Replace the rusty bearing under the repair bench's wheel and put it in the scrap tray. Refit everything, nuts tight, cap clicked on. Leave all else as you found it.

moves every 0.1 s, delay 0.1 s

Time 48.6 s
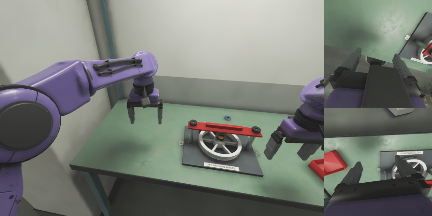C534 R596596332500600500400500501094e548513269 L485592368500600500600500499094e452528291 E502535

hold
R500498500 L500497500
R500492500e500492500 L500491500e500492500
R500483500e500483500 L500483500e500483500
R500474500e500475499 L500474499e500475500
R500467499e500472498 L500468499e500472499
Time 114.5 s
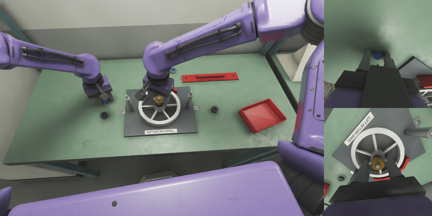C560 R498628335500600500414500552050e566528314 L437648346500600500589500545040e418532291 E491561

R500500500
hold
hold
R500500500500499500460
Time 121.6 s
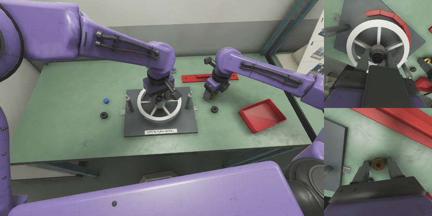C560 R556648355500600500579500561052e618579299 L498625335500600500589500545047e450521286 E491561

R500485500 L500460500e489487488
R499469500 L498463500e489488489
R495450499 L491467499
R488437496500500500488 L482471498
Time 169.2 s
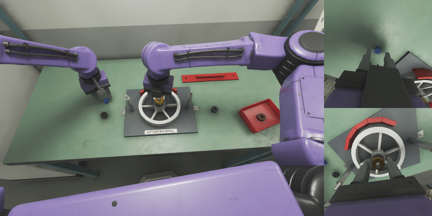C560 R498628335500600500600500506050e580564325 L437641346500600500589500545040e414529288 E491561

R500500500500422500500e503526501
R500501500500421501500
R500500500500421500500
R500500500500421500500e501523499
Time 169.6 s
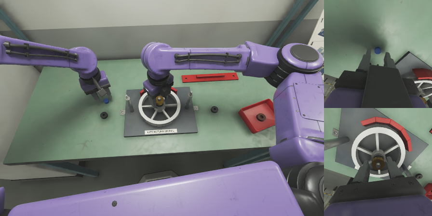C560 R498628335500600500558500582050e581571325 L437641346500600500589500545040e414529288 E491561

R500500500501422500500
R500500500500435500500
R500500500500459500500e499513499
hold
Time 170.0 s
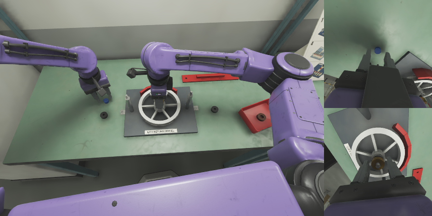C560 R497628335500600500486500599050e580577324 L437641346500600500589500545040e414529288 E491561

R500500499500494500500
hold
hold
R500500500500500500460
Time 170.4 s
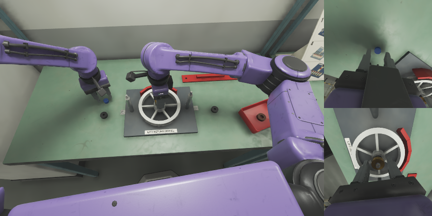C560 R498628335500600500480500598050e581578324 L437641346500600500589500545040e414529288 E491561

R500500500500500500460
R500500500500500500460
R500500500500500500490
R500500500500504500490
R500500500500525500490
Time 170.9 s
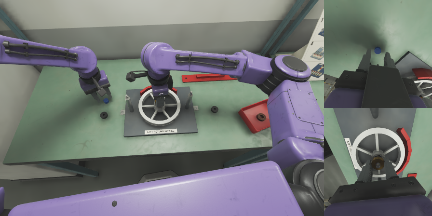C560 R498628335500600500480500598035e580578324 L437641346500600500589500545040e414529288 E491561

R500500500500549500500e501487501
R500500500500568500500
R500500500500576500500e501478501
R500500500500578500500
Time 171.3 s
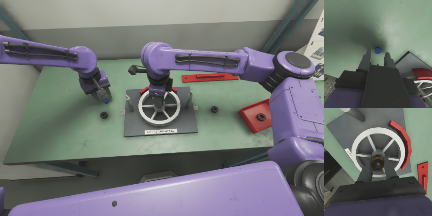C560 R497628335500600500534500594035e581573325 L437641346500600500589500545040e414529288 E491561

R500500500500578500500e500478500
R500500500500578500500
R500500500500579500500e500479499
R500500500500579500500
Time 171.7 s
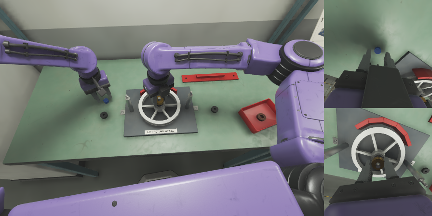C560 R498628335500600500590500543035e580567325 L437641346500600500589500545040e414529288 E491561

R500500500500579500500e498477498
R500500500500578500500
R500500500500579500500e497477497
R499500500500579500500
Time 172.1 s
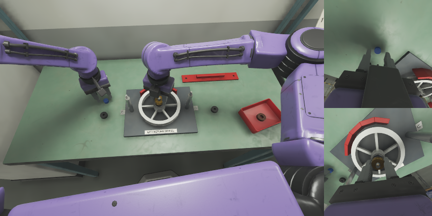C560 R498628335500600500590500456035e579559324 L437641346500600500589500545040e414529288 E491561

R499500500500579500500e494476496
R499500500500578500500e492477496
R499500500500578500500
R499500500500579500500e491475494
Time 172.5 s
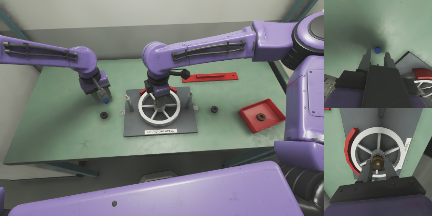C560 R498629335500600500522500402035e577551323 L437641346500600500589500545040e413529288 E491561

R499500500500579500500
R499500500500579500500e488474492
R499500500500579500500
R499500500500579500500e485473489
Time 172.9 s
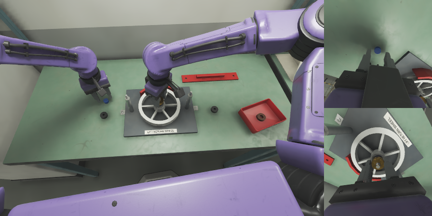C560 R498629335500600500429500430035e573540320 L437641346500600500589500545040e413529288 E491561

R499500500500578500500
R499500501500578500500e482473487
R500500501500575500515
R500500501500554500500
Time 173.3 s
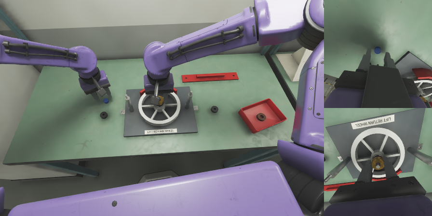C560 R498629335500600500401500512035e567530316 L437641346500600500589500545040e413529288 E491561

R500500501500530500500
hold
R500500500500499500500
R500500499500475500500e510511507
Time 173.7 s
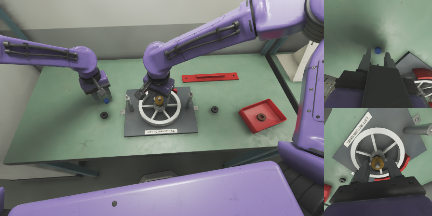C560 R498629335500600500412500547050e565528314 L437641346500600500589500545040e414529288 E491561

R500500499500451500500
R500500500500432500500e521526514
R501500501500425500500e521529514
R501500501500422500500
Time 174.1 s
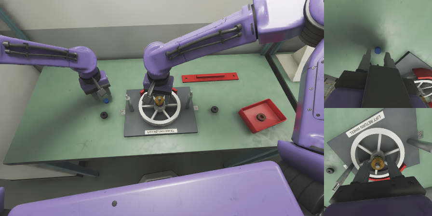C560 R498629335500600500400500494050e570535318 L437641346500600500589500545040e414529288 E491561

R500500500500422500500e517530512
R500500500501422500500
R500500500501422500500e514529509
R500500500500421500500
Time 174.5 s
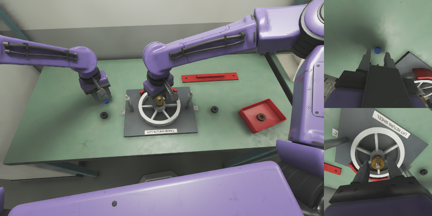C560 R498629335500600500433500426050e574542321 L437641346500600500589500545040e414529288 E491561

R500500500500421500500e510529507
R500500500500421500500
R500500500500422500500e508527505
R500500500500422500500
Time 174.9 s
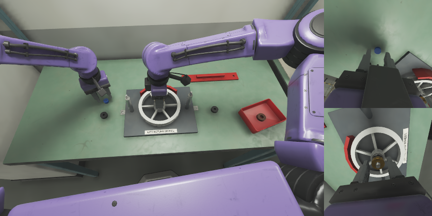C560 R498629335500600500528500404050e578553323 L437641346500600500589500545040e414529288 E491561

R500500500500422500500e505526504
R500500500501421500500
R500500500501421500500e506526502
R500500500500422500500
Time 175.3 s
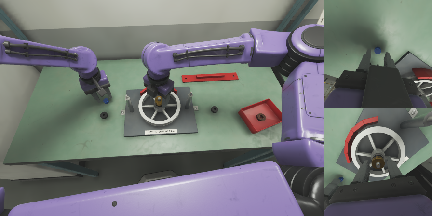C560 R498629335500600500592500462050e580561324 L437641346500600500589500545040e414530288 E491561

R500500500500422500500e504526501
R500500500500422500500
R500500500500421500500e502525500 Le499500500
R500500500500421500500
